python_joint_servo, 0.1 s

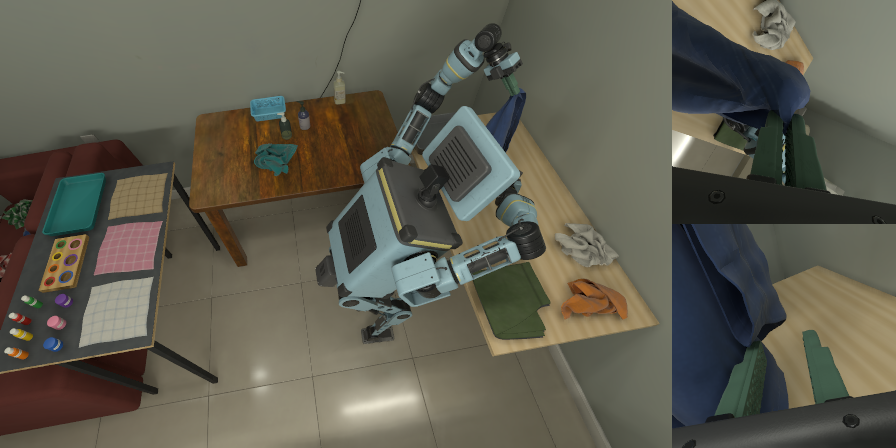R joints 146 0 -125 89 -41 -18 -16, 572 208 1028, 39 89 -24, 92 -40 1, 31. L joints 159 41 -61 64 109 -105 -105, 503 271 1399, 48 -54 -70, 33 -63 71, 5. Torso joints 362. Base. Camera -277 -695 2207, 6 55 -83, 98 -17 -4
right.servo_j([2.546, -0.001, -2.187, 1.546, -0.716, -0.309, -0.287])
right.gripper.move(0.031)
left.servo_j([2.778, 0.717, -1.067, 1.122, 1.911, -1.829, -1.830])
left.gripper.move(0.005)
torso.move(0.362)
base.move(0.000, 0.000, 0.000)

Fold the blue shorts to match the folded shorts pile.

left.servo_j([2.778, 0.717, -1.066, 1.122, 1.911, -1.828, -1.832])
left.gripper.move(0.000)
